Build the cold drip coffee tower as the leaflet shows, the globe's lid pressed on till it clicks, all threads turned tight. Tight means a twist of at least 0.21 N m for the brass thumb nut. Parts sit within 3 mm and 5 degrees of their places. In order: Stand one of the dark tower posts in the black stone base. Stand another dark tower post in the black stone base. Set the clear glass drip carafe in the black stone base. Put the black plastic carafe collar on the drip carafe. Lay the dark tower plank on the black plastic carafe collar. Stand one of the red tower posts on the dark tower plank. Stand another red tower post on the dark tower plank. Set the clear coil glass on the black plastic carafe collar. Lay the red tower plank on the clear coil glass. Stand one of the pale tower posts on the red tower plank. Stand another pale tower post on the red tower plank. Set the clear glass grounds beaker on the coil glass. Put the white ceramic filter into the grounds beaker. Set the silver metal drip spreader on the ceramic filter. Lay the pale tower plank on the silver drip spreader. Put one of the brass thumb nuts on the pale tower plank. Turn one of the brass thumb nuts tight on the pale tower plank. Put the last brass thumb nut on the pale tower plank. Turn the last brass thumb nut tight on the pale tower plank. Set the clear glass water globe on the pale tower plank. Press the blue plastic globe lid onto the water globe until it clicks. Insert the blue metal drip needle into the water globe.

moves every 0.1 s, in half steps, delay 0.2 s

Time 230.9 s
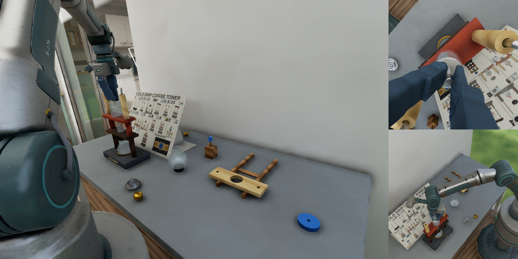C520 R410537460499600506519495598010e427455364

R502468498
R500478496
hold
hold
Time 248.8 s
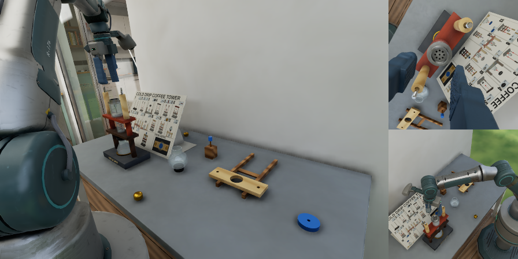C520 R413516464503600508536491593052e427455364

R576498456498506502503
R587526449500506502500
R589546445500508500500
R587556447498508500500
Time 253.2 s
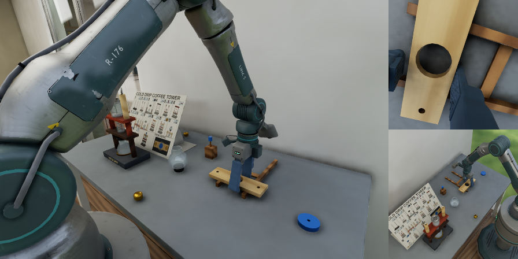C520 R537605394497600502567500574066e494466352

hold
hold
R498496498
hold
hold
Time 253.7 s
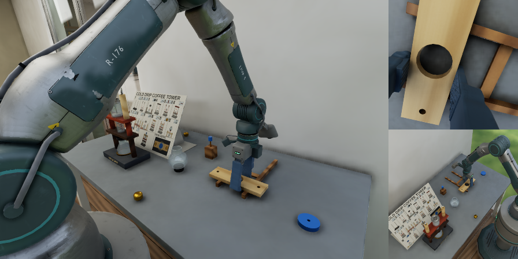C520 R537605395497600502567501574057e494466352

R498494500
R498486500
R498472500
R498458498
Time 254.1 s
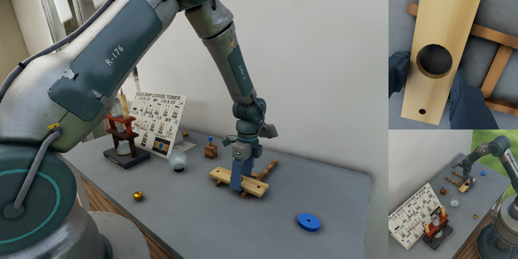C520 R537604395497600502567500574057e494466352

R498450498
R498456500
R498466500
R498482500
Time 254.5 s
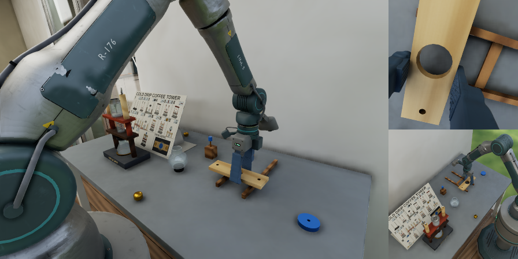C520 R537596394497600502567500574057e491462350

hold
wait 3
R496496500
hold
hold
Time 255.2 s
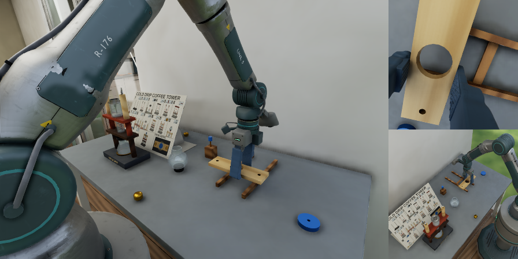C520 R537594395497600502567500574057e490460348

R498498500
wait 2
R485486511
R469472522
R450456539
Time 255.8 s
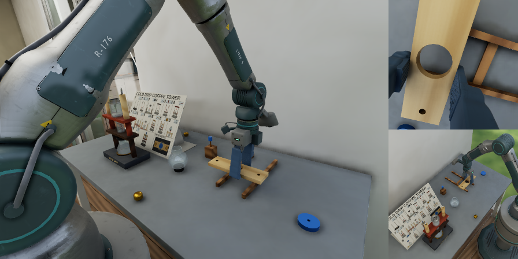C520 R537594395497600502567500574057e490460348

R437446551
R429438560
R425436562
R423434562
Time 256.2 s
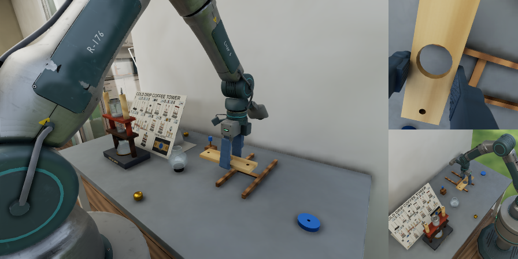C520 R528586402497600502567500574057e482456349

R423434564
R425436564
R425436562
R425436562
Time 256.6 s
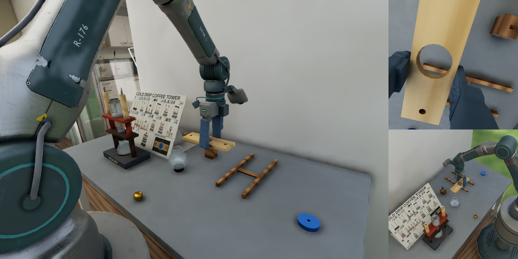C520 R512573415497600502567500574057e471452350

R425434562
R425436562
R425436562
R425436562
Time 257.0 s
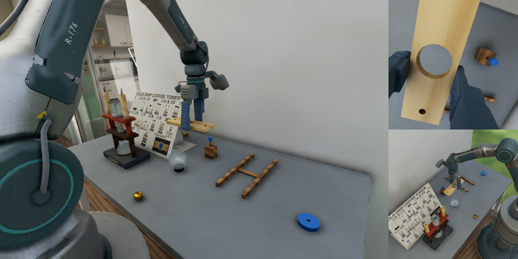C520 R497560429497600502567501574057e463449352

R427436562
R427436562500502500500
R425436560
R421434556
